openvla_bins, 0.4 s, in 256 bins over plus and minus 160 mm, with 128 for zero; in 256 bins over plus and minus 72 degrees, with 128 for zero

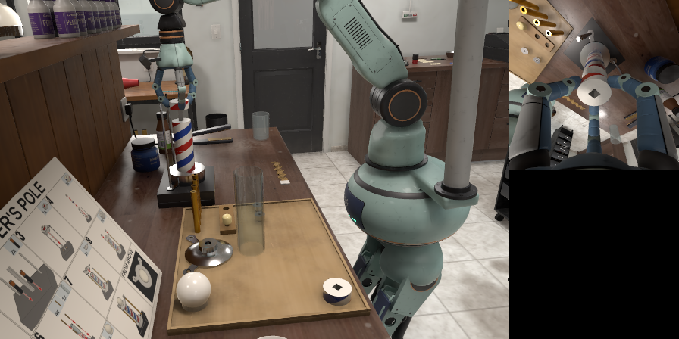R -198 -177 1033, 4 93 38, -36 -34 87, 44, tips 0 -30 146, 26 15 146, -26 15 146. Base. Camera 494, -3 -92 -39

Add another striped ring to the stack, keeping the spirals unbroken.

129 148 136 128 128 128 52 128 128 128 128 128 128 128 128 128 128 128 128
